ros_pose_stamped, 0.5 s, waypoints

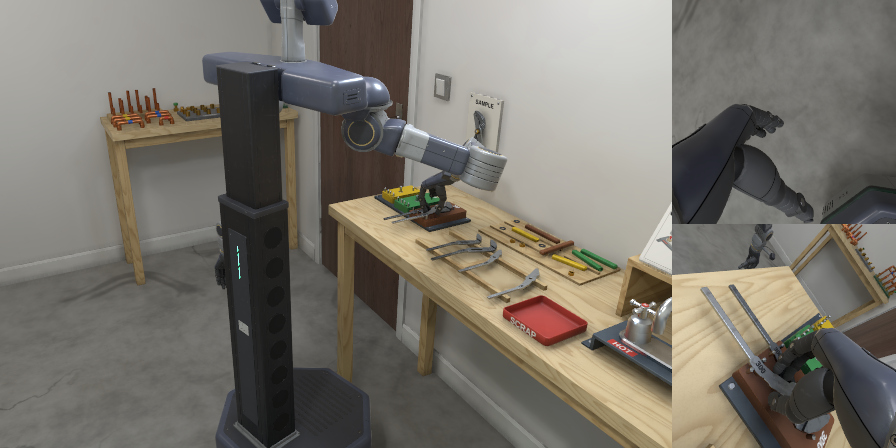R 436 -169 902, 6 2 -100, -14 99 2, 22, tips 15 28 125, 24 64 125, 6 64 125, -10 43 56, -22 42 51. L 107 468 496, -9 -47 -88, -15 -87 48, 96, tips 15 12 123, 21 -106 124, 4 -106 125, -13 -107 122, -28 -104 102. Base. Camera -947 -1185 1612, 63 66 -41, 72 -69 0
right_pose: {position: {x: 0.4356, y: -0.1691, z: 0.9021}, orientation: {x: -0.072, y: 0.997, z: 0.010, w: 0.031}}
right_gripper: {position: 0.0216}
right_thumb: {thumb_x: 0.0149, thumb_y: 0.0275, thumb_z: 0.1245}
right_index: {index_x: 0.0241, index_y: 0.0642, index_z: 0.1251}
right_middle: {middle_x: 0.0063, middle_y: 0.0640, middle_z: 0.1247}
right_ring: {ring_x: -0.0099, ring_y: 0.0430, ring_z: 0.0559}
right_little: {little_x: -0.0218, little_y: 0.0417, little_z: 0.0506}
left_pose: {position: {x: 0.1074, y: 0.4680, z: 0.4958}, orientation: {x: 0.966, y: -0.082, z: -0.026, w: 0.246}}
left_gripper: {position: 0.0960}
left_thumb: {thumb_x: 0.0151, thumb_y: 0.0120, thumb_z: 0.1231}
left_index: {index_x: 0.0211, index_y: -0.1057, index_z: 0.1242}
left_middle: {middle_x: 0.0040, middle_y: -0.1062, middle_z: 0.1253}
left_ring: {ring_x: -0.0125, ring_y: -0.1069, ring_z: 0.1215}
left_little: {little_x: -0.0281, little_y: -0.1044, little_z: 0.1022}
base: {forward: 0.0000, left: 0.0000, turn_left: 0.000}

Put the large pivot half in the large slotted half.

right_pose: {position: {x: 0.4322, y: -0.1809, z: 0.9348}, orientation: {x: -0.057, y: 0.998, z: 0.010, w: 0.030}}
right_gripper: {position: 0.0291}
right_thumb: {thumb_x: 0.0149, thumb_y: 0.0253, thumb_z: 0.1245}
right_index: {index_x: 0.0240, index_y: 0.0696, index_z: 0.1259}
right_middle: {middle_x: 0.0062, middle_y: 0.0706, middle_z: 0.1259}
right_ring: {ring_x: -0.0099, ring_y: 0.0413, ring_z: 0.0617}
right_little: {little_x: -0.0214, little_y: 0.0401, little_z: 0.0553}
left_pose: {position: {x: 0.1075, y: 0.4681, z: 0.4956}, orientation: {x: 0.965, y: -0.082, z: -0.026, w: 0.246}}
base: {forward: -0.0003, left: -0.0001, turn_left: 0.000}
